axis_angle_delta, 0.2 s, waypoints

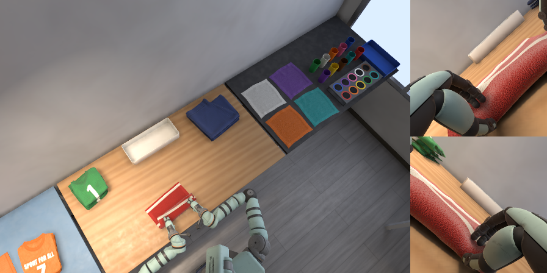R 581 -86 805, 44 10 -89, 90 -2 44, 22, tips 13 22 104, 18 57 106, 3 57 106. L 577 79 806, 39 -12 -91, -92 3 -39, 28, tips 13 -19 104, 17 -60 106, 3 -60 105. Base. Camera 329 121 2662, 28 -28 -92, -62 -79 5

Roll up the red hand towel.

right position: 0.0 0.0 -0.6; rotation: -0.24 0.97 0.11 0.2; gripper: 2.3; thumb: 0.0 -0.1 0.0; index: 0.0 0.0 0.0; middle: 0.0 -0.1 -0.1
left position: 0.1 0.0 -0.5; rotation: 0.08 0.98 0.18 0.1; thumb: 0.0 0.0 0.0; index: 0.0 0.0 0.0; middle: 0.0 0.1 0.0
